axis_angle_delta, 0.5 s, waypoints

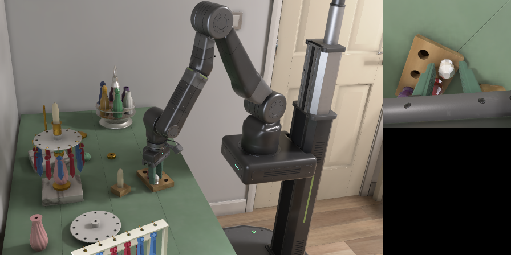R 486 71 43, 0 0 -100, 68 73 0, 37. Base. Camera 785 1353 867, -28 -86 -43, -96 29 6

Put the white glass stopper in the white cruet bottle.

position: 0.1 -0.1 0.4; rotation: 0.44 0.90 0.03 0.2; gripper: 0.0
base: 0.0 0.0 0.0
